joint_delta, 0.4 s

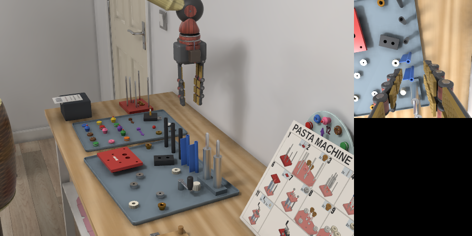R joints 33 40 18 60 0 61 72, 659 -407 234, 1 0 -100, 96 -26 0, 37. Torso joints 311. Base. Camera -209 -1566 745, 54 76 -37, 81 -58 -1

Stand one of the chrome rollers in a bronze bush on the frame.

R568567468427498535414500 B500500500
